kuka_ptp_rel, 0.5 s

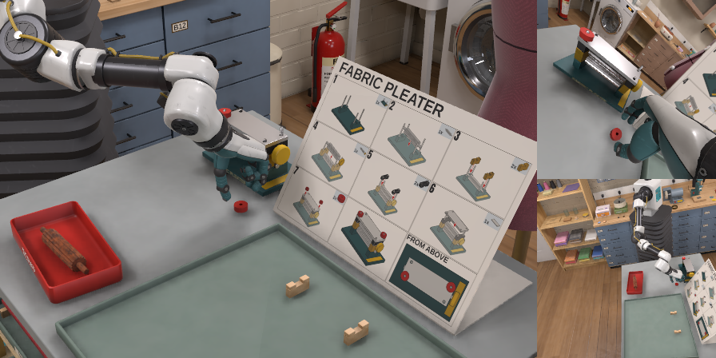R joints 18 48 66 76 -70 -58, 452 -525 49, 0 0 -100, 82 57 0, 43, tips 15 18 125, 24 76 125, 6 76 125, -10 40 66, -22 39 60. Torso joints 457. Base. Camera 434 -1702 786, 5 85 -52, 100 -6 0

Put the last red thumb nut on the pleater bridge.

PTP_REL {A1 2.76, A2 -3.13, A3 -7.40, A4 -1.70, A5 1.14, A6 -5.77}
GRIP(34.3)
SET_thumb({thumb_x 0.0, thumb_y 7.0, thumb_z 0.4})
SET_index({index_x -0.2, index_y -4.5, index_z 0.0})
SET_middle({middle_x 0.1, middle_y -6.0, middle_z 0.0})
